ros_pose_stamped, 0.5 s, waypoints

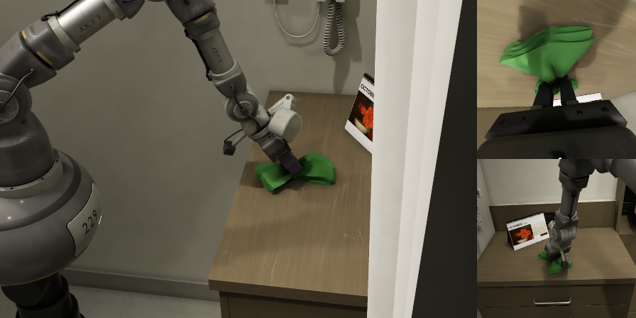R 536 277 866, 47 22 -86, -44 90 -1, 18. Camera 731 -1055 1836, -19 80 -58, 98 20 -5
pose: {position: {x: 0.5360, y: 0.2770, z: 0.8664}, orientation: {x: -0.221, y: 0.938, z: 0.057, w: 0.263}}
gripper: {position: 0.0183}

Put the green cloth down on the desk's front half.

pose: {position: {x: 0.5174, y: 0.3267, z: 0.8610}, orientation: {x: -0.263, y: 0.926, z: 0.074, w: 0.260}}
gripper: {position: 0.0098}
